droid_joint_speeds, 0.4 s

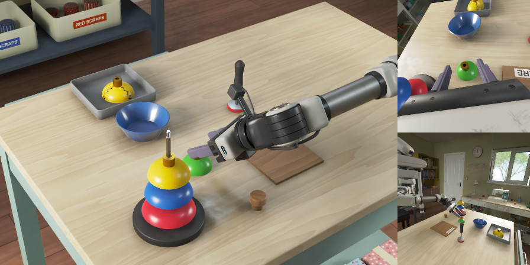R joints 35 90 -99 131 -149 67 80, 705 268 68, 69 40 -60, 50 -86 0, 60. Torso joints 657. Base. Camera -221 695 883, 72 -32 -61, -39 -92 2

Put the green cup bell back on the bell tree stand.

[-0.08, -0.10, -0.12, -0.17, -0.14, -0.08, 0.00, 0.68, 0.007, 0.000, 0.000, 0.000]
